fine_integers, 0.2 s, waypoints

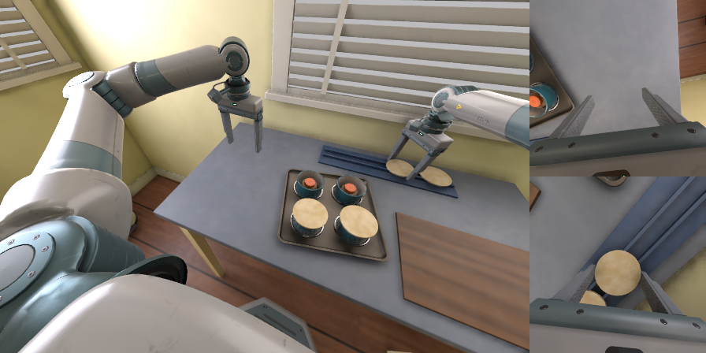R 797 -210 29, 0 0 -100, 79 61 0, 94. L 544 329 127, 0 0 -100, 0 100 0, 103. Base. Camera 127 37 502, 61 31 -73, 45 -89 0
79706,-21003,2920,13789,28208,-72,9411,54415,32888,12687,-8,31381,-66,10261,0,0,0

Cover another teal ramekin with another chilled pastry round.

79711,-20996,2926,13779,28208,-84,9025,54425,32862,12689,-8,31381,-70,10261,0,-1,-1
